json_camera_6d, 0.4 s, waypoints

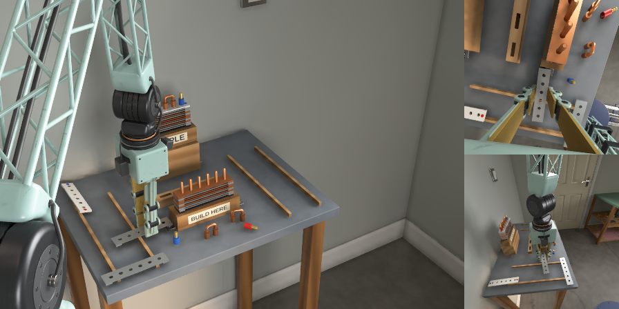R -212 169 1536, -1 84 54, 56 45 -70, 31. Base. Camera 1795, -1 -85 -53
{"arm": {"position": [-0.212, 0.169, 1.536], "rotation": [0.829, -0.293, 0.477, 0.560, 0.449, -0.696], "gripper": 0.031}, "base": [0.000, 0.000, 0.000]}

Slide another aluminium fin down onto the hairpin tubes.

{"arm": {"position": [-0.218, 0.113, 1.496], "rotation": [0.836, -0.286, 0.469, 0.549, 0.452, -0.703], "gripper": 0.022}, "base": [0.000, 0.000, 0.000]}
